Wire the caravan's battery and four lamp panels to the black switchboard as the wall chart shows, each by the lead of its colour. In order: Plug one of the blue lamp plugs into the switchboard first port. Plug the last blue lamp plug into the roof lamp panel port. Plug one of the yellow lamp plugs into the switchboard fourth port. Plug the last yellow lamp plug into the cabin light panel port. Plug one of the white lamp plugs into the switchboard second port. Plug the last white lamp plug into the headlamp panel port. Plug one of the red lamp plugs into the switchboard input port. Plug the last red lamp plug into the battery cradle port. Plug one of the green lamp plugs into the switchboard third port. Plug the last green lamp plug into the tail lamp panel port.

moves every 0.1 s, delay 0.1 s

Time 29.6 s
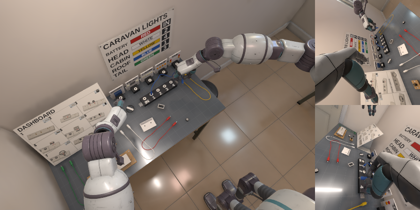C567 R536738399487599507403488478000t524543634i527567636m509555579e680683389 L452697320452582531445500416119t521514652i530370654m506370654e485693183

R471486547527492506500t501507496i501493496e479491500
R462503542527492507500t501508496e472500497
R462525534527492507500t501509496i502492495
R470543524527493507500i502491495
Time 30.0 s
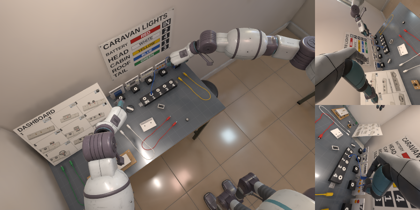C567 R523734420475588541408492462000t525543634i527567636m509555579e671678390 L452698320452582531445500416119t521514652i530370654m506370654e485693183

R480551516525493507500t501510495
R488549511522494506500i502490494
R494541507516496505500
R496532504
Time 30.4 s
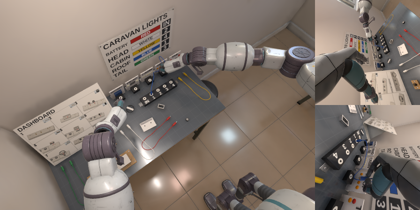C567 R514753428464567565412500452000t525543634i528567636m509555579e664690386 L452698320452582531445500416119t521514652i530370654m506370654e485693183

R498520503502499501500
R499509501t501509496i501492495
Rt501506497i500494497m500501499
Rt501505497i500495497
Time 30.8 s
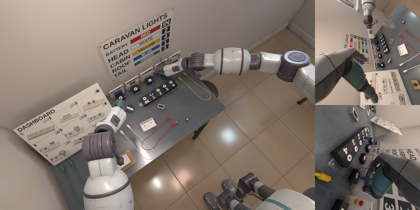C567 R513760429462564567413500450000t525543634i529567636m509555579e662695384 L451698320452582531445500416119t521514652i530370654m506370654e485693183

hold
hold
R498502500497500500500t500508497i501492496m500499501
R497502501494500499500t500510496i501490495e492485503
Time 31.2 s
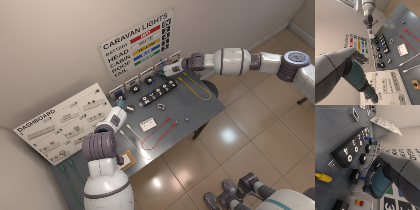C567 R514760429462565566413500451000t525543633i528567636m509556578e662695384 L452698320452582531445500416119t521514652i530370654m506370654e485693183

R496501502493500499500i502490494
R496500501493500499500t501512494i502489493
R498502500t501511495i502489494
R499502500
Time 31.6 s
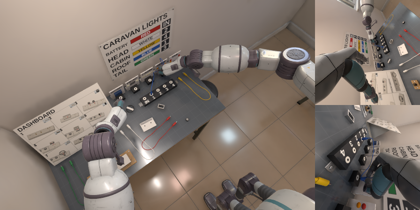C567 R512761429463571560413496451000t524543634i527567637m509555579e659690385 L452698320452582531445500416119t521514652i530370654m506370654e485693183

R501504500e498499500
R500505500e499499500
R500504501
R500506500
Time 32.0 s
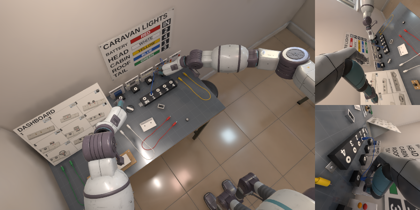C567 R512763429463571560413496451000t524543634i527567637m509555579e658690385 L452698320452582531445500416119t521514652i530370654m506370654e485693183

R500506500t501512495i502488493
R500507500t502514493i503486491
Rt502516492i503484490
R501507501t503518491i504482489
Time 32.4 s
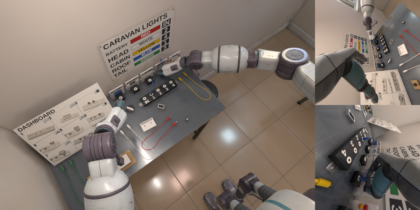C567 R512763429463571560413496451000t524543634i527567637m509555579e657690384 L452697320452582531445500416119t521514652i530370654m506370654e485693183

Rt503520490i504481487
Rt503521489i504479486
hold
hold
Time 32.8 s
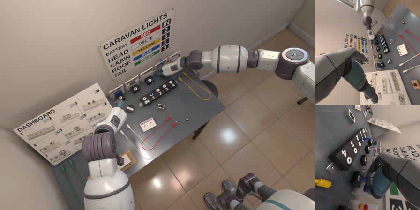C567 R512763429463571560413496451000t523544634i527568637m509555579e658690384 L452698320452582531445500416119t521514652i530370654m506370654e485693183

R500502501
R500498500499500500500
R500497501496500501500
R500497502492500502500t503520489i505480486m500501499
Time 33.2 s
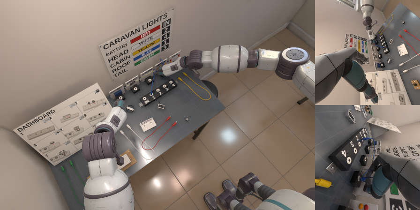C567 R512763429463572559413495451000t524544634i527568637m509555579e658690385 L452698320452582531445500416119t521514652i530370654m506370654e485693183

R501498502491500502500t502516492i503483489m500501498
R501499501491500503500t502512494i503487492
R501499501491500503500t501511495i502488493
R501499501491500502500
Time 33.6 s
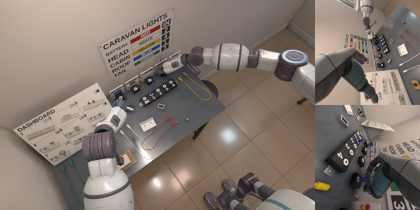C567 R512762429460578549413486452000t524544634i531567638m509556577e658693384 L452698320452582531445500416119t521514652i530370654m506370654e485693183

R501501501494500501500m500500501
R500503500
R500505500
R500504500
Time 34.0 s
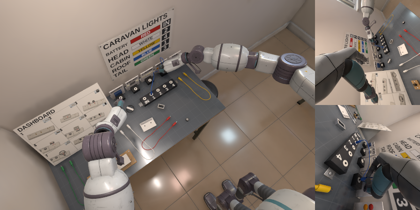C567 R512763429459580543414481453000t523544634i527567637m509556578e659697382 L452698320452582531445500416119t521514652i530370654m506370654e485693183

R500505500t502512494i503487492
R500507500t502514493i503486491
hold
hold
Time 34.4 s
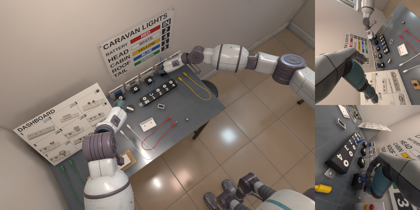C567 R512763429459580543414481453000t523544634i529567637m509556578e658698382 L452697320452582531445500416119t521514652i530370654m506370654e485693183

R500504501t503516492i502484490
Rt504518490i503482488
Rt504521489i504480486
R500506501t504522488i504479485
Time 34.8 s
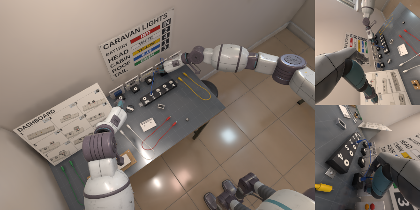C567 R513764429459580543414481453000t523544634i528567637m509556578e658698382 L452698320452582531445500416119t521514652i530370654m506370654e485693183

R500508501
R500510501
R501511501
R501512501
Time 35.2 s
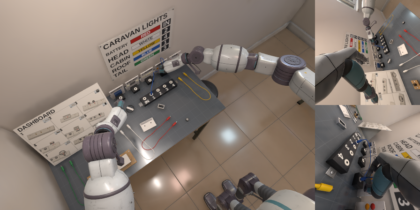C567 R513764429459580543414481453000t523544634i528567637m509556578e658699382 L452697319452582531445500416119t521514652i530370654m506370654e485693183

R501512501
R501511502
R502509503
R501510503
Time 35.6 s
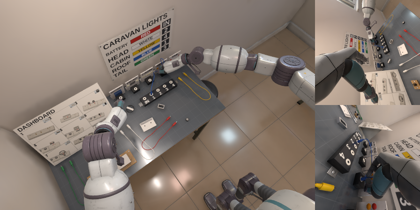C567 R513765429459580543414481453000t523544634i528568637m509556578e658700381 L452697320452582531445500416119t521514652i530370654m506370654e485693183

R500510503e498501499
R500510502
hold
hold
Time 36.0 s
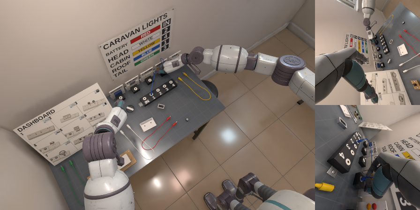C567 R512765429459580543414481453000t523544634i528568637m509556578e658699381 L452697320452582531445500416119t521514652i530370654m506370654e485693183

R501510501
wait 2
R501507502t504519489i504481487m500499502
R501504502t503509495i502493493m500499506
R501502501t502498498i500506497m500500509
R501501501t502494500i499511499m500499512
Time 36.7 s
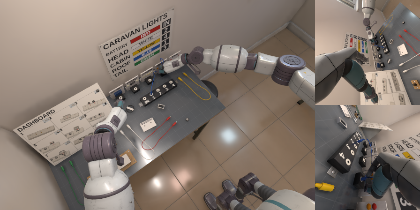C567 R512765429459580543414481453000t523544634i527568637m509555581e658699382 L452698320452582531445500416119t521514652i530370654m506370654e485693183

R500499500t501492501i498511500m500499511
Ri498506501m500500508
Rt500498500m499500505
Ri500499500
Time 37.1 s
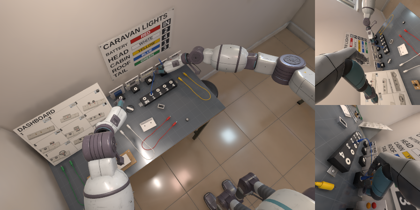C567 R513765430459580543414481453009t524538633i526579635m509554594e658699382 L452697320452582531445500416119t521514652i530370654m506370654e485693183

hold
hold
R505496495
R509490491500501501500m500500499
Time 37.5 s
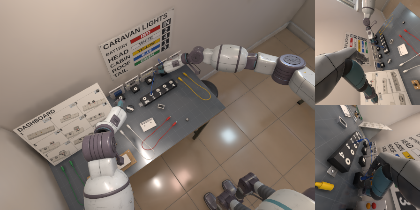C567 R513765430459580543414481453008t524537633i526579635m508554596e658699382 L452697320452582531445500416119t521514652i530370654m506370654e485693183

R510482491498505503500
R510479492494509504500m501500498
R508482493492512505500m501500498e516478509
R505488494492512506500m500500498e515498503
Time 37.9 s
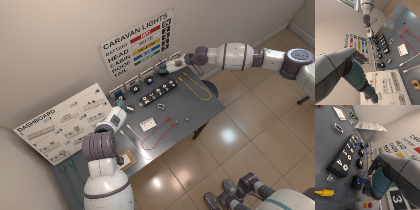C567 R516758426459580544411476460008t524537633i526579635m508554595e666691386 L452697320452582531445500416119t521514652i530370654m506370654e485693183

R502491495492512507500e516524495
R503492495491514507500e517545487
R505487497490517508500
R509488497490519510500
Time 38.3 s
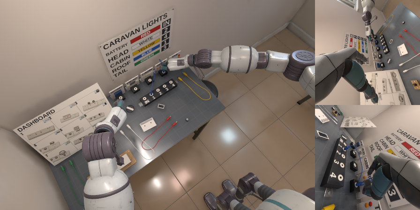C567 R518753423460582541409464481008t524537633i526578635m508554593e672698384 L451698320452582531445500416119t521514652i530370654m506370654e485693183

R513491495489521511500
R516496494488522511500
R518499494488523511500
R518502494489523511500
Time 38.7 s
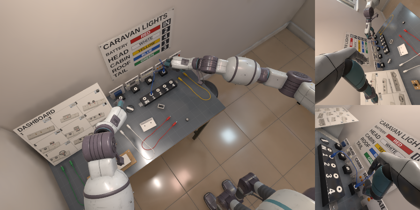C567 R523749421459583538414451515008t524537633i526578635m508554593e678723372 L452698320452582531445500416119t521514652i530370654m506370654e485693183

R518503493489523510500
R518504492488522510500
R518505492488523510500e490542451
R517506492488523510500
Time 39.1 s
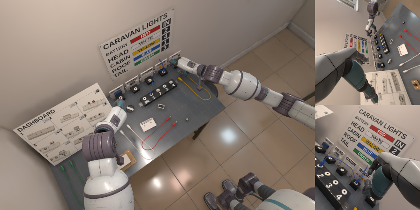C567 R530749418458583536433444550008t524537633i526578635m508554593e678745353 L452698320452582531445500416119t521514652i530370654m506370654e485693183

R517507492489523510500
R517508492488523510500e488524461
R516509492488522509500e495513478
R516508492488522509500e498507487
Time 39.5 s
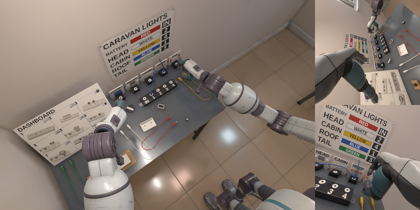C567 R538751415456583535464448577008t524537633i526578635m508554593e673759334 L452698320452582531445500416119t521514652i530370654m506370654e485693183

R516511492487522509500e498505491
R514511492487522510500e497502495
R513513492487522509500e496500498
R511515492487522509500e494499501
